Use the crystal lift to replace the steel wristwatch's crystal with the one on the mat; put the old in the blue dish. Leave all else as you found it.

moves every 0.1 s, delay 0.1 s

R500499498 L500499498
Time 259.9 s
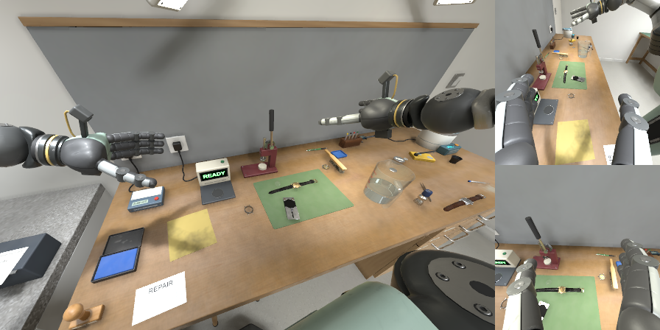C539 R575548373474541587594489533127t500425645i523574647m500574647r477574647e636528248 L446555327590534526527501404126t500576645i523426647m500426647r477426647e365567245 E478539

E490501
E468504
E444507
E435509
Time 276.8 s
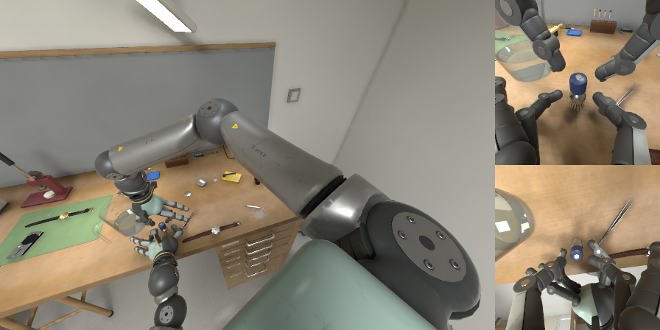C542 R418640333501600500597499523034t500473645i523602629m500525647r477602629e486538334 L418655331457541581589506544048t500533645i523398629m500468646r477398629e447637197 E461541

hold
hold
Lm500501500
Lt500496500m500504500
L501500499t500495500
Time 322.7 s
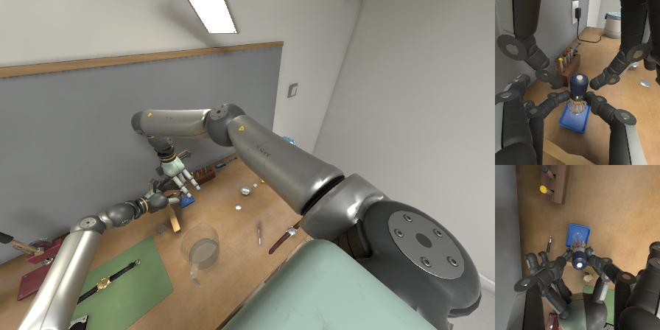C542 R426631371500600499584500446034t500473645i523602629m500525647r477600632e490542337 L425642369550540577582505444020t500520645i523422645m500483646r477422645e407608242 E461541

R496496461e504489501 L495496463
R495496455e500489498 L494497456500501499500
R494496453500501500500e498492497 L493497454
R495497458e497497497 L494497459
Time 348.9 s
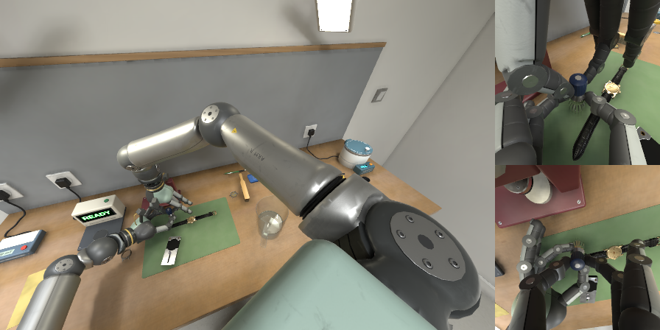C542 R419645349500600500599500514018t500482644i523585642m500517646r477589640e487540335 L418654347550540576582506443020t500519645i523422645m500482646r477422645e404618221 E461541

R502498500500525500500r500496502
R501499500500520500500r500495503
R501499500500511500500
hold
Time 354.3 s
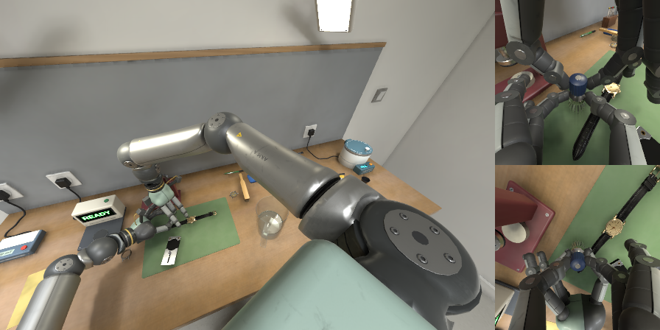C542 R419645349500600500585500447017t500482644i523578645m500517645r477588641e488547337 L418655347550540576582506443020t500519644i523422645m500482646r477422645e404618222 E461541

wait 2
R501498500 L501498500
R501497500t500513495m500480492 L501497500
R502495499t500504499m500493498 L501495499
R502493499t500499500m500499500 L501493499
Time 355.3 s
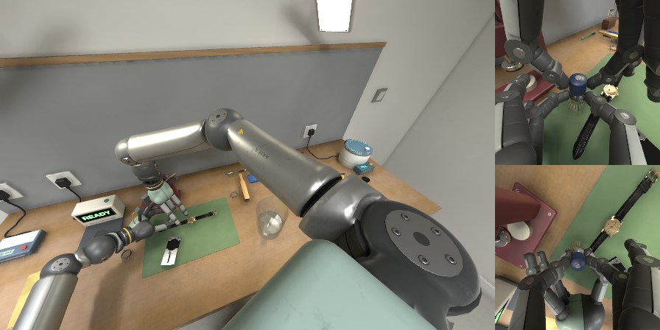C542 R419641349499600500585501448021t500480644i523578645m500519646r477588640e489544337 L418651347550541576582506443020t500519644i523422645m500482646r477422645e403618221 E461541

R503475499500502500500t500495500m500504500e500484498 L502475499
R502479499500502500500m500503500e497483495 L502479499
R501487499t500496500i500511494m500503500r500506495 L501487500
Rt500497501i500514492m500502501r500509493
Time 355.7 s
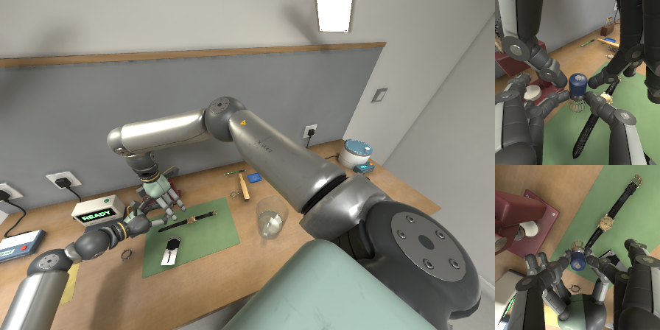C542 R419632349500600500584501445028t500477644i523578645m500522646r477588640e490537337 L418642347550541576582506443020t500519645i523422645m500482646r477422645e402617221 E461541

R502500500i500514492m500502501r500507495 L501499500
Ri500512492r500507495
Ri500509493r500510492
Ri500508494
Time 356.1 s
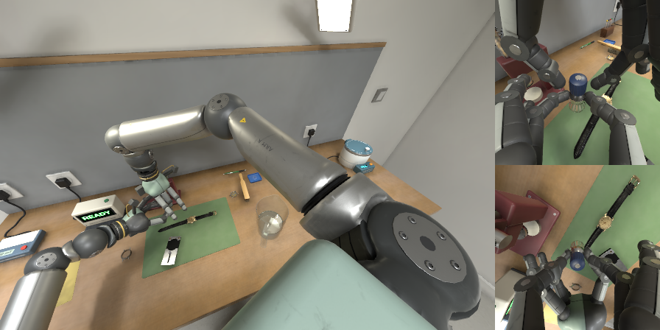C542 R419631349500600500583500445033t500474645i523592637m500524646r477593637e490536337 L418641347550541576582506443020t500519645i523422645m500482646r477422645e401617221 E461541

R505496498r500504496 L505496498
R510491497500499500500i500503497r500502498 L510490496500499500500
R518483495500498500500i500501499e514484507 L518483495500498500500
R527475493500497500500e522474509 L527475493500498499500
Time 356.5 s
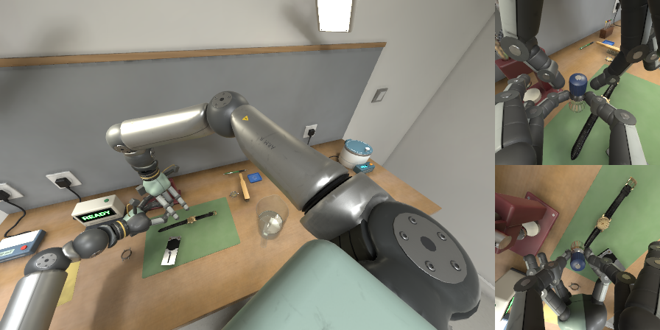C542 R421630349500600500584500445033t500474645i523602630m500524647r477601631e492535338 L419640346550540576582506443020t500519645i523422645m500482646r477422645e402618220 E461541

R534471497499497500500r500501499e530474512 L534471497500497499500
R538470506499497500500 L538469506500497500500
R538471516500496500500e533477509 L538472516500497500500
R536475525500497500500e531475504 L536475525500497500500
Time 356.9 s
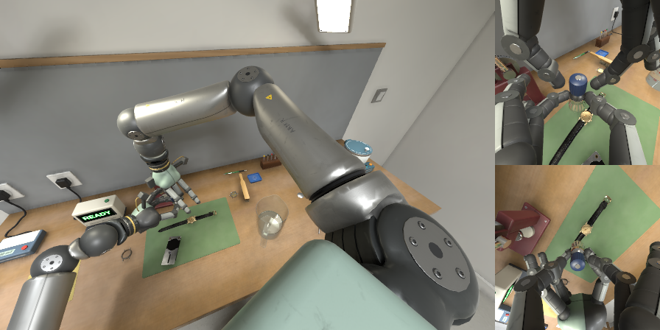C541 R434618348499600500586501449033t500474645i523602629m500524647r477602629e506524344 L433628346547540579585505447020t500519645i523422645m500482646r477422645e406621220 E461541

R532478527499498499500 L532478527500497500500
R528481525499498499500 L528480525500498500500
R522485519500498500500 L522484518
R515490512 L515489511500499500500
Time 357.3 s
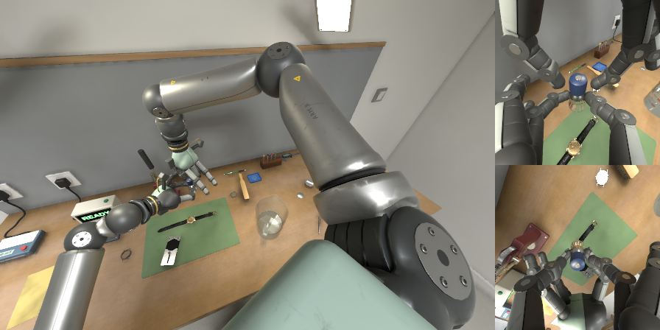C542 R448608359500600499588500453033t500474645i523602629m500524647r477602629e519515346 L447618357544541580587505450020t500519645i523422645m500482646r477422645e412619232 E461541

R508493505 L509493505
L503497501
R500499499
hold
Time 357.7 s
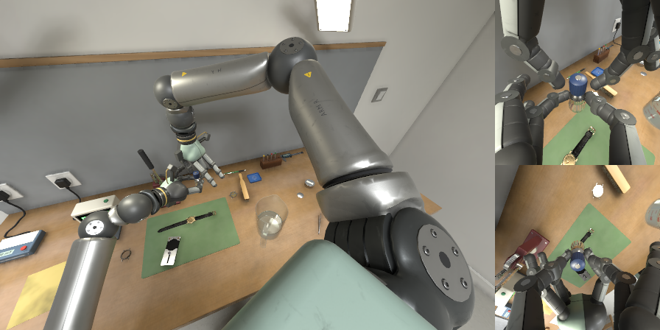C542 R452605363499600500589500454033t500474645i523602629m500524647r477602629e523514346 L451615361543541581587505451020t500519645i523422645m500482646r477422645e414618236 E461541

hold
R500499498500499500500
hold
L499498498
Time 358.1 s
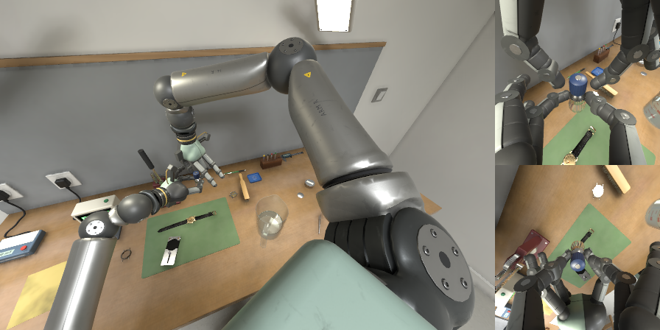C542 R453605363500600500589500454033t500474645i523602629m500524647r477602629e523514346 L451615361543541581587505451020t500519645i523422645m500482646r477422645e415618236 E461541

hold
hold
hold
B499499500
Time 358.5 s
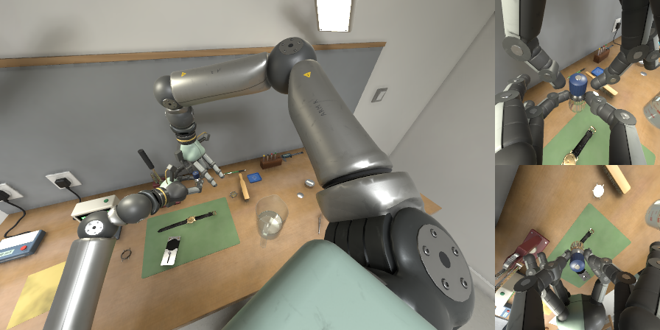C542 R452605363500600500589500454033t500474645i523602629m500524647r477602629e523514346 L451615361543541581587505451020t500519645i523422645m500482646r477422645e414618236 E461541

B496495500
L501499498 B491489500
B486483500
R505498499 B481478500
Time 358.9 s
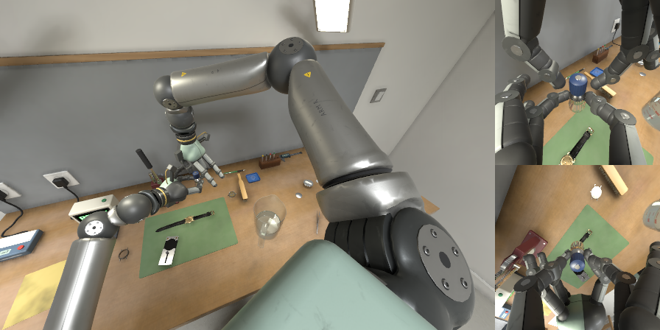C542 R453605363500600500589500454033t500474645i523602629m500524647r477602629e524514346 L452615361543541581587504451020t500519645i523422645m500482646r477422645e415618236 E461541

B477473500
B473468500
B470464500
B467460501
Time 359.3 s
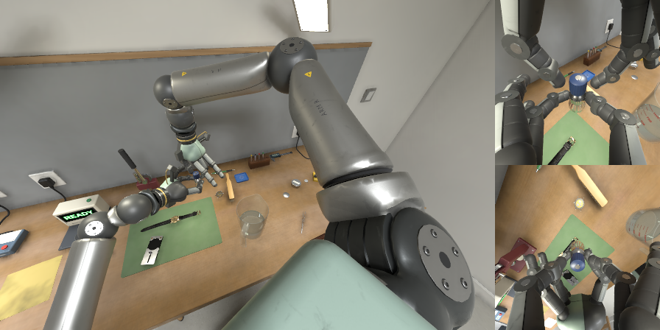C542 R453605363500600500589500454033t500474645i523602629m500524647r477602629e522514346 L451615361543541581587505451020t500519645i523422645m500482646r477422645e412618236 E461541

B464457501
B461453500
B459451500
B457449500
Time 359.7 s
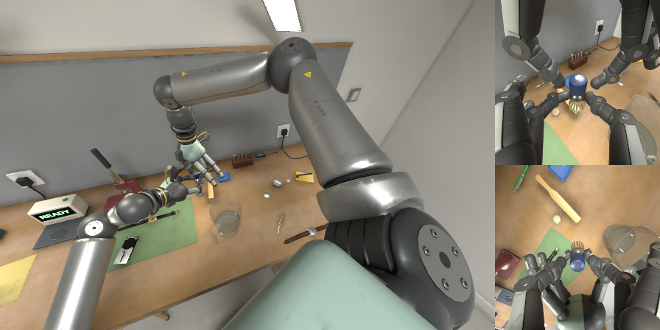C542 R453605363500600500589500454033t500474645i523602629m500524647r477602629e520514346 L451615361543541581587505451020t500519645i523422645m500482646r477422645e411618236 E461541

B456448500
B455447500
B454446500
B455447500
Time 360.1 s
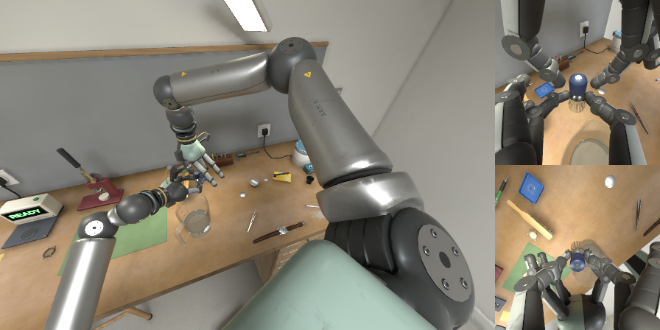C542 R453605363500600500589500454033t500474645i523602629m500524647r477602629e524514346 L451615361543541581587505451020t500519645i523422645m500482646r477422645e415618236 E461541

B456447501
B457448501
B459452500
B460454500
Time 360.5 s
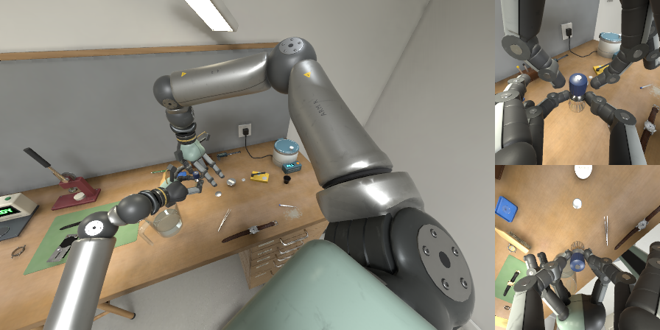C542 R452605363499600500589500454033t500474645i523602629m500524647r477602629e519514346 L451615361543541581587505451020t500519645i523422645m500482646r477422645e410618236 E461541

B463456500
B467460500
B469463500
B473468501
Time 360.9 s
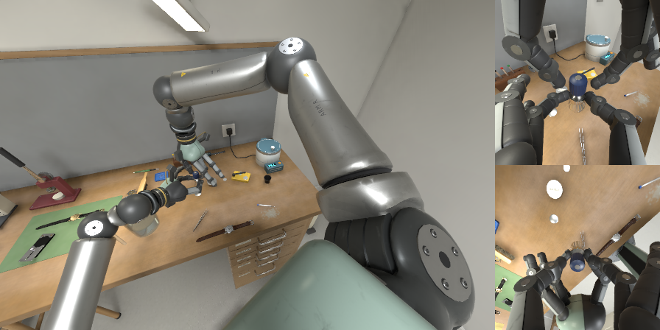C542 R452605363499600500589500454033t500474645i523602629m500524647r477602629e520514346 L451615361543541581587505451020t500519645i523422645m500482646r477422645e411618236 E461541

B478474500
B482479500
B486484500
B491489500
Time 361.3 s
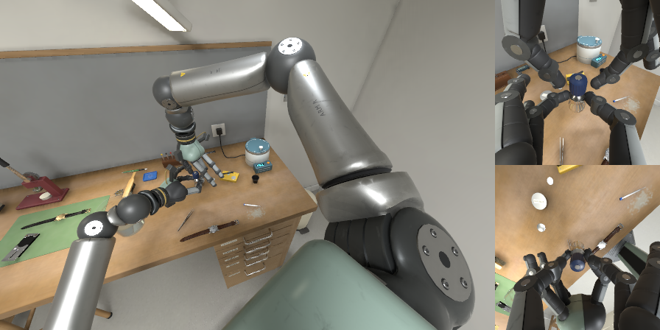C542 R452605363499600500589500454033t500474645i523602629m500524647r477602629e521514346 L450615361543541581587505451020t500519645i523422645m500482646r477422645e412618236 E461541

B495494500
hold
hold
hold
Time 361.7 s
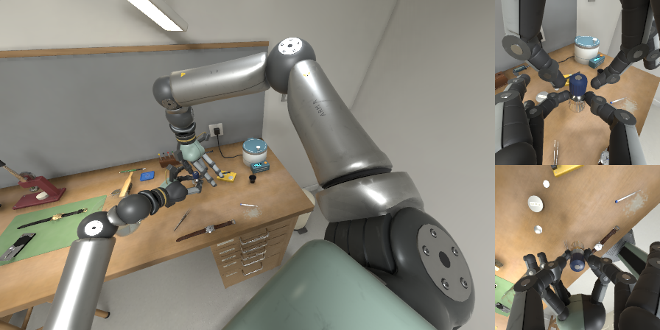C542 R452605363500600499589500454033t500474645i523602629m500524647r477602629e522514346 L450615361543541581587505451020t500519645i523422645m500482646r477422645e414618236 E461541

hold
hold
hold
hold
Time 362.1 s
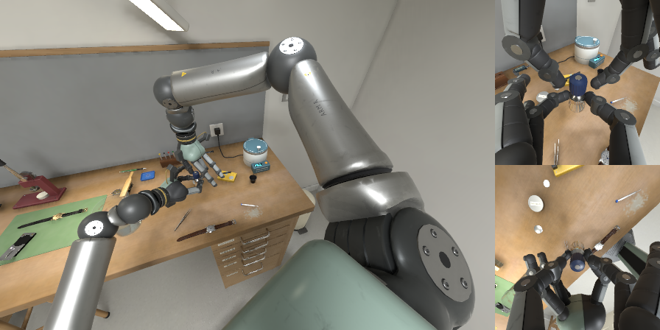C542 R453605363500600500589500454033t500474645i523602629m500524647r477602629e524514346 L451615361543541581587505451020t500519645i523422645m500482646r477422645e415618236 E461541

hold
R500500497 L500500498
R502504492 L502503493
R505509486 L505509487
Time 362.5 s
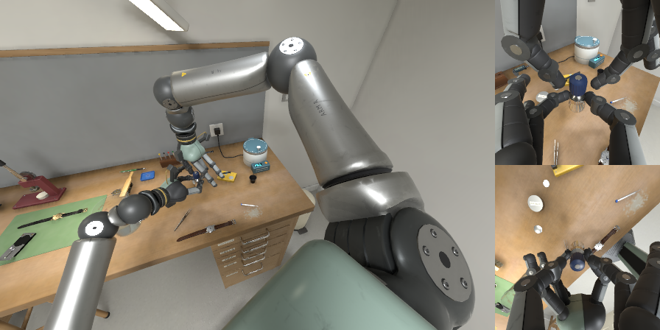C542 R453605363500600500589500454033t500474645i523602629m500524647r477602629e524514346 L451615361543541581587505451020t500519645i523422645m500482646r477422645e415618236 E461541

R508515479 L508515479
R510521472 L510521473
R511525467 L511525469
R512528464 L512529466
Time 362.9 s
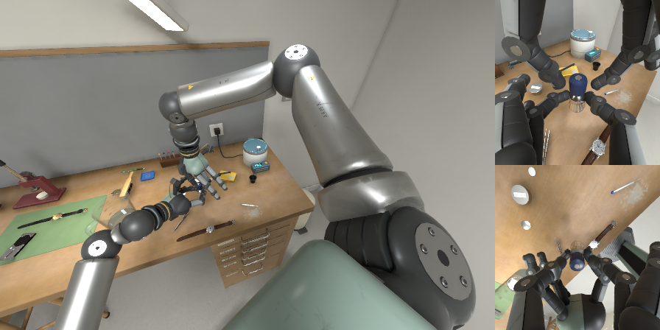C542 R456613353500600500589500454033t500474645i523602629m500524647r477602629e527517348 L455623351543541581587505451020t500519645i523422645m500482646r477422645e416624227 E461541

R513528465 L513529466500500499500
R512529466 L513530467
R509528474e494513503 L510529476
R506527484 L505527485
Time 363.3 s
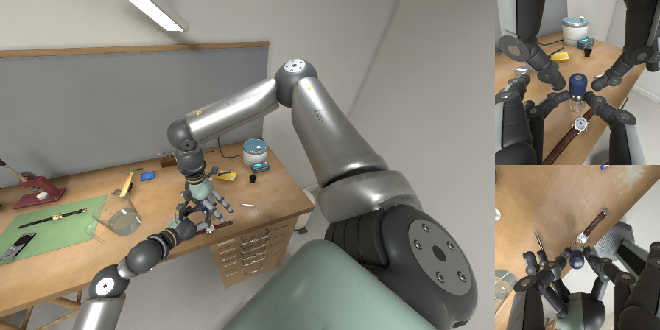C542 R461625340500600500589500454033t500474645i523602629m500524647r477602629e528523351 L460635339543541581587504451020t500519645i523422645m500482646r477422645e421631210 E461541

R503520493 L502520493
R501513498 L501514497
R500506499 L501507499
hold
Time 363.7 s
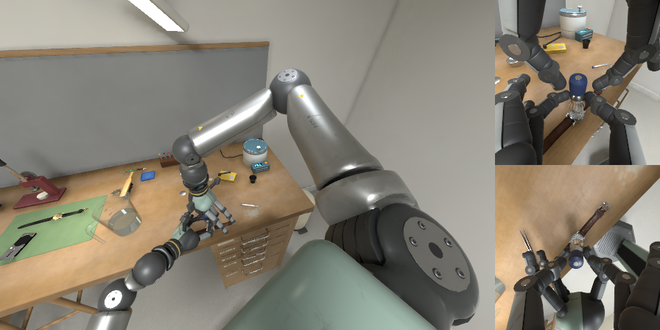C542 R462635336500600500589500454033t500474645i523602629m500524647r477602629e526528352 L461645335543541580587504451020t500519645i523422645m500482646r477422645e424633203 E461541

hold
hold
hold
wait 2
R499499499 L500499500
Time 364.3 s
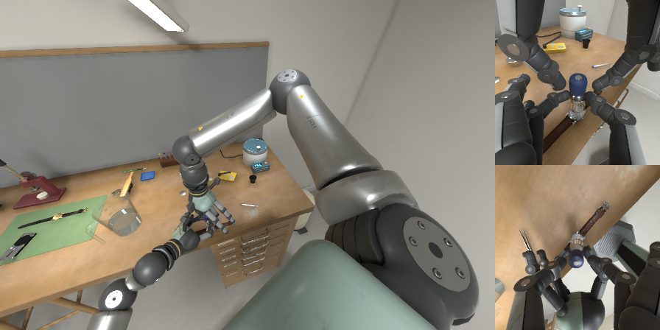C542 R462635336500600500589500455033t500474645i523602629m500524647r477602629e526528353 L461645335543541581587504451020t500519645i523422645m500482646r477422645e424633203 E461541

hold
hold
hold
R501503500500493500500 L500503498
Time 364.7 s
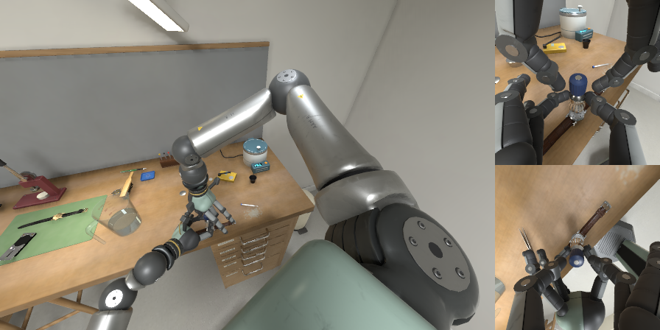C542 R462635336500600500589500455033t500474645i523602629m500524647r477602629e526528352 L461645335543541581587504451020t500519645i523422645m500482646r477422645e424633204 E461541

R501508500501485500500 L500508498
R501513500501479500500 L500512499
R501515500500475499500 L500514499
R500511500500479500500 L501511499
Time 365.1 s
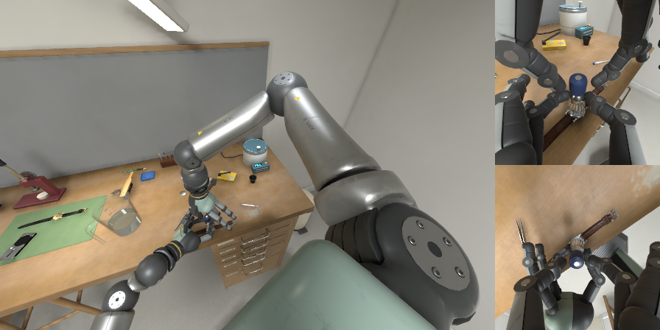C542 R462639337500600500598500478033t500474645i523602629m500524647r477602629e525530353 L461649335543541580587504451020t500519645i523422645m500482646r477422645e425633203 E461541

R501507499500487500500 L500507499500499501500
R501502498500494500500
hold
R500499499
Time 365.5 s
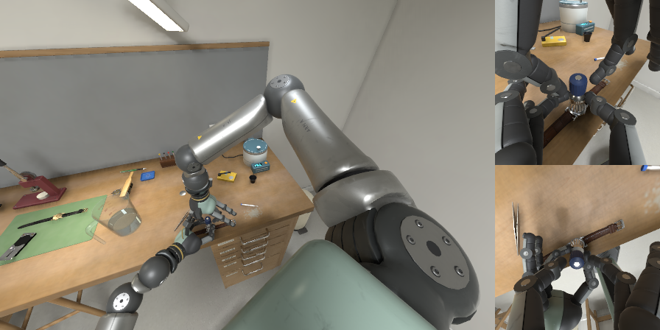C542 R462642337500600500600499495033t500474645i523602629m500524647r477602629e523531352 L461652335542541581587505452020t500519645i523422645m500482646r477422645e426633202 E461541

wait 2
L501500499
R501500498
R501501498 L501501498
R501501499 L500501498
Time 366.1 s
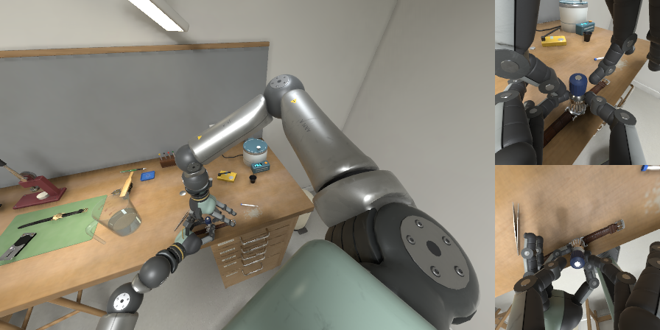C542 R462642337500600500600500495033t500474645i523602629m500524647r477602629e523531353 L461652335542541581587505452020t500519645i523422645m500482646r477422645e426633202 E461541

R500501499 L500502499
R500502499
R500502499 L500501499
R501502499 L500502499
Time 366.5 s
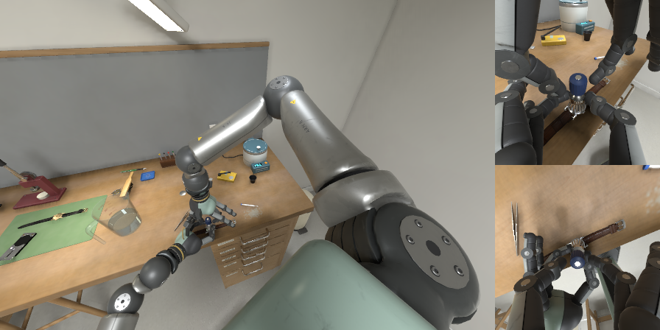C542 R462643337500600500600500495033t500474645i523602629m500524647r477602629e523532353 L461653335542541581588505452020t500519645i523422645m500482646r477422645e426634202 E461541

R500499499 L500499499
R500498499
hold
hold
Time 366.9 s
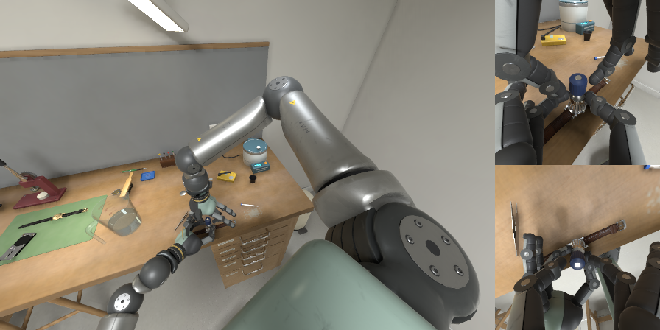C542 R462643337500600500600500495033t500474645i523602629m500524647r477602629e523532353 L461653335542541581588505452020t500519645i523422645m500482646r477422645e426634202 E461541

R501499499
hold
Rm500499500
Rt500504500m500496500
Rt500505500m500495500
Rt500505500m500495500
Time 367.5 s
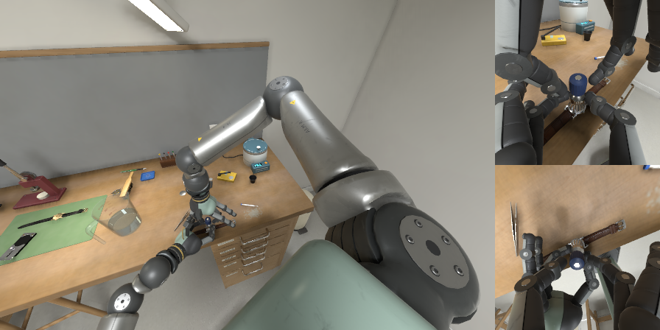C542 R462643337500600500600500495030t500475645i523602629m500522647r477602629e523532353 L461653335542541581588505452020t500519645i523422645m500482646r477422645e426634202 E461541

Rt500505500m500495500
Rt500505500m500496500
Rt500503499m500495498
Rt500510496i500496504m500484493r500496504
Rt500517493i500494505m500474488r500494505
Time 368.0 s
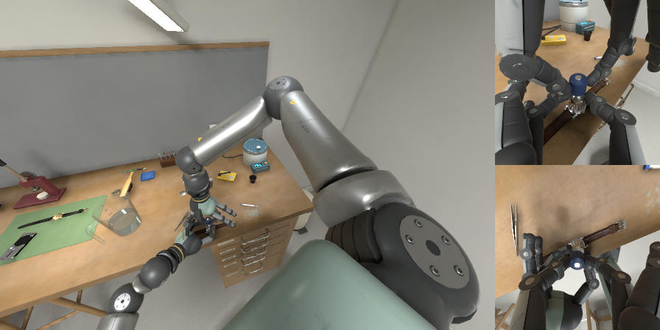C542 R462643337500600500600500495021t500480645i523602629m500518647r477602629e523532353 L461653335542541581587505452020t500519645i523422645m500482646r477422645e426634202 E461541

R500499499500510500500t500519492i500494505m500472487r500494505
R501499499500524500500t500519492i500494505m500472487r500494505
R501499499500522500500i500494505r500494505
R500499499501510500500i500493505r500493505
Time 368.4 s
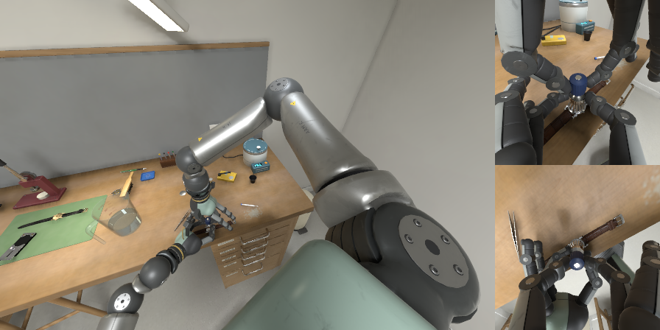C542 R462644337500600500598500478017t500481644i523596635m500516646r477596634e523533353 L461653335542541581587505452020t500519644i523422645m500482646r477422645e426634202 E461541

hold
hold
Ri500496502r500496502
R501499499500499501500i500495503r500495503
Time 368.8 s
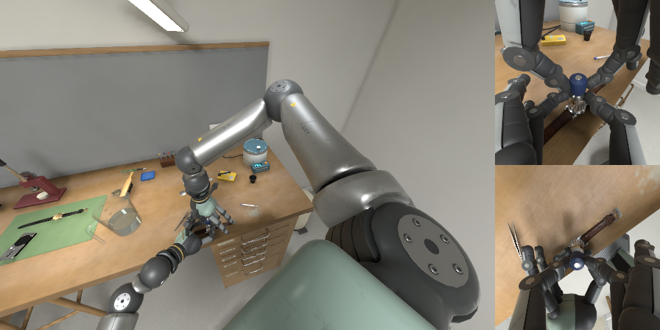C542 R462644337501600500595500470017t500481644i523589640m500516646r477589640e523534353 L461653335543541581587505452020t500519644i523422645m500482646r477422645e426633202 E461541

R500499499500496501500 L500500499
R500500499500494500500i500495502r500495503
R500500498500495500500 L500501498
hold
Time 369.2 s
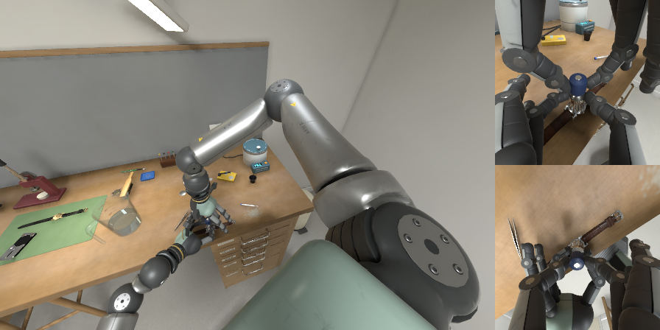C542 R462644337500600500597500476017t500481644i523583643m500516646r477583643e523534353 L461653335542541581587505452020t500519644i523422645m500482646r477422645e426633202 E461541

R500500498500500500500i500496502r500499500
R501500498 L501500498
hold
R502500499r500498501 L502501499
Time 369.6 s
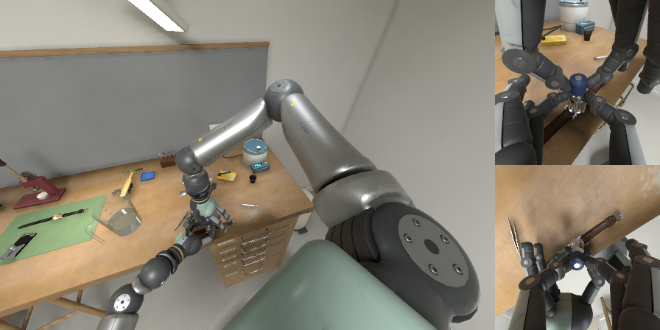C542 R462644336500600500597500477017t500481644i523579645m500516646r477581644e523534353 L461653335542541581588505452020t500519644i523422645m500482646r477422645e426634202 E461541

R501500500
L501500500
R500500500
L500500499
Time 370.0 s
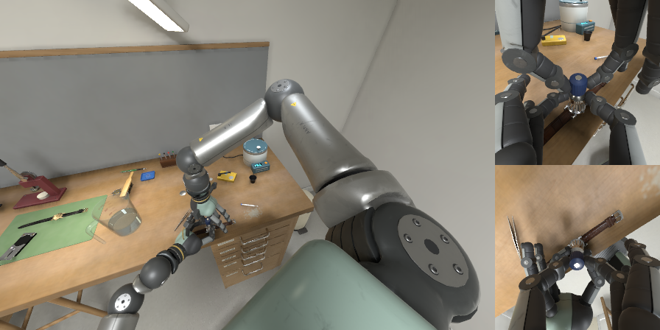C542 R462644337500600500597500477017t500481644i523578645m500516646r477580645e524534353 L461653335542541581588505452020t500519644i523422645m500482646r477422645e427634202 E461541

R500500499
R500500498
L501501498
R501501499500496500500
R501501499500483500500
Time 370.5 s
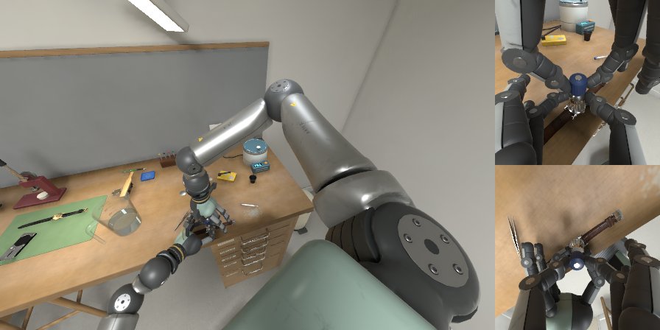C542 R462644337500600500597500477017t500481644i523578645m500516646r477580645e523534353 L461653335542541581588505452020t500519644i523422645m500482646r477422645e426634202 E461541

R500501499500471500500
R500501499501463500500e493491496
R500501499501460500500
R500500498500459500500
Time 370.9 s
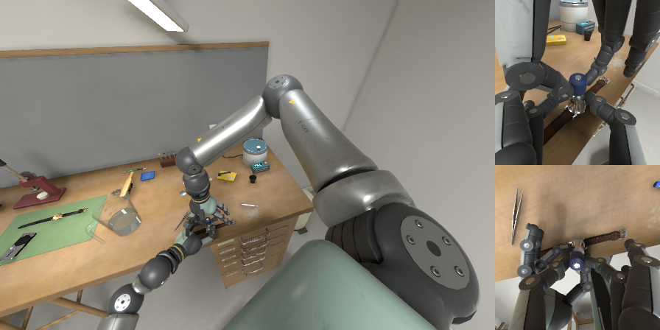C542 R462644337500600500599500515017t500481644i523578645m500516646r477579645e522531352 L461653335542541581588505452020t500519644i523422645m500482646r477422645e426634202 E461541

R500501499500460500500e498501500 L501501499
R500501499500463500500e499505501
R500500498500472500500
R500499498500485500500 L501499499
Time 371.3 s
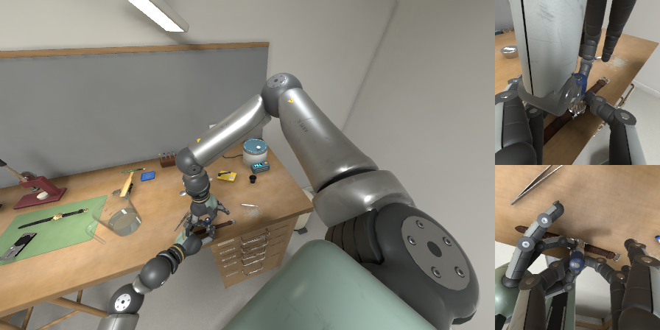C542 R462644337500600500571499571017t500481644i523578645m500516646r477579645e521530352 L461653335542541581588505452020t500519644i523422645m500482646r477422645e426634202 E461541

R500498498500500500500 L501498499
R500498498500520500500
R500498498500536501500
R500498499500546501500
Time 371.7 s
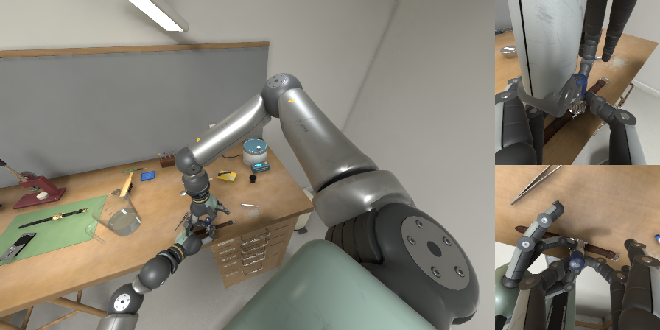C542 R462643337501600501579499561017t500481644i523578645m500516646r477579645e522530352 L461653335542541581588505452020t500519644i523422645m500482646r477422645e427634202 E461541

R500498499499548501500 L501499499
R500499499499543501500e503507502
R500499499500534500500
R500501499500517500500 L500501499
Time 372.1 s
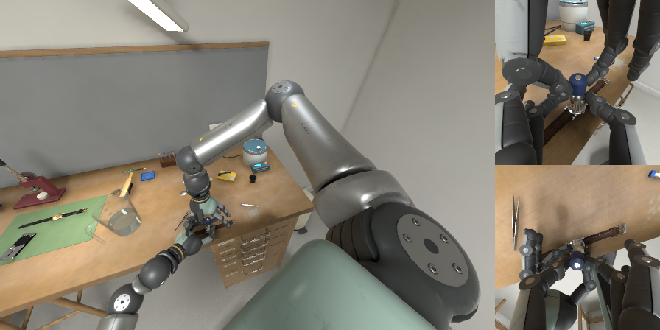C542 R462643337500600500600500499017t500481644i523578645m500516646r477579645e524534353 L461653335542541581588505452020t500519644i523422645m500482646r477422645e426634201 E461541

R500502499500501500500 L500502499
R500502499500482500500
R500501499500469500500 L500502499
R500501499501466500500
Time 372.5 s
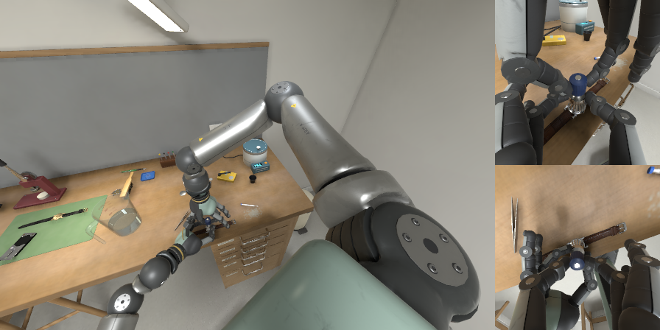C541 R462644337500600500600500508017t500481644i523578645m500516646r477579645e524535354 L461653335542541581587505452020t500519644i523422645m500482646r477422645e426634202 E461541

R500501499501475500500
R501500499500498500500 L501501499
R501500499500518500500 L501500499
R500500499500526500500
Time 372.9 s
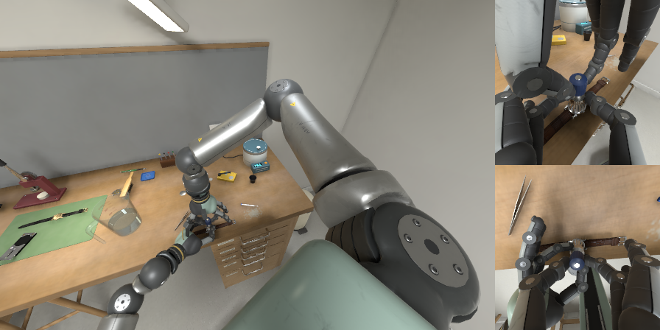C541 R462644337500600500595500530017t500481644i523578645m500516646r477579645e523533353 L461653335542541581588505452020t500519644i523422645m500482646r477422645e426634202 E461541

R500500499500523500500
R500500499500513501500
Re501497500
hold
